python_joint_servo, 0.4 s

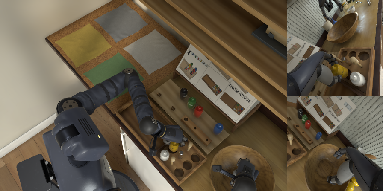R joints 83 60 -62 98 -95 76 -172, 574 -275 203, 0 0 -100, 87 50 0, 69, tips 15 5 124, 24 89 125, 6 89 126, -10 40 66, -21 39 59. L joints 76 20 -74 126 44 -96 64, 437 -30 120, 12 3 -99, -87 49 -9, 35, tips 16 -22 124, 24 -72 125, 6 -72 125, -10 -42 56, -22 -42 51. Torso joints 702. Base. Camera 113 -374 1332, 22 45 -87, 90 -44 0
right.servo_j([1.451, 1.039, -1.080, 1.716, -1.660, 1.322, -3.010])
right.gripper.move(0.069)
right.move_thumb(0.015, 0.005, 0.124)
right.move_index(0.024, 0.089, 0.125)
right.move_middle(0.006, 0.089, 0.126)
right.move_ring(-0.010, 0.040, 0.066)
right.move_little(-0.021, 0.039, 0.059)
left.servo_j([1.320, 0.356, -1.289, 2.196, 0.762, -1.667, 1.112])
left.gripper.move(0.035)
left.move_thumb(0.016, -0.022, 0.124)
left.move_index(0.024, -0.072, 0.125)
left.move_middle(0.006, -0.072, 0.125)
left.move_ring(-0.010, -0.042, 0.056)
left.move_little(-0.022, -0.042, 0.051)
torso.move(0.702)
base.move(0.000, 0.000, 0.000)

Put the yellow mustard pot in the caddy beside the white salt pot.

right.servo_j([1.449, 1.041, -1.081, 1.717, -1.662, 1.319, -3.009])
right.gripper.move(0.070)
right.move_index(0.024, 0.088, 0.125)
right.move_ring(-0.010, 0.040, 0.065)
left.servo_j([1.289, 0.370, -1.334, 2.195, 0.712, -1.629, 1.121])
left.gripper.move(0.020)
left.move_thumb(0.017, -0.039, 0.120)
left.move_index(0.023, -0.063, 0.123)
left.move_middle(0.006, -0.064, 0.123)
left.move_little(-0.021, -0.042, 0.051)
torso.move(0.703)
